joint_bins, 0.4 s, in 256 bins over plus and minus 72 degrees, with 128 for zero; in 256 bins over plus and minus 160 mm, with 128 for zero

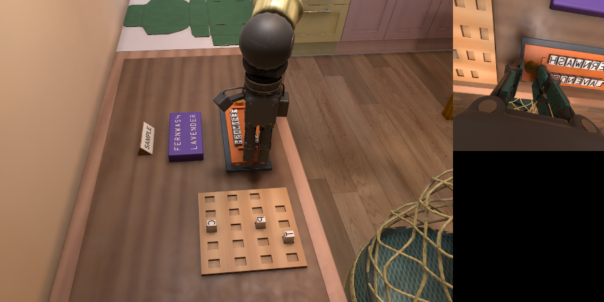R joints 107 20 69 107 -78 -71 -103, 650 85 60, 0 1 -100, 9 -100 -1, 27. Torso joints 527. Camera 630 606 555, 11 -71 -70, -99 -16 1

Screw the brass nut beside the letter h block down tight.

128 128 128 128 128 128 121 1 128
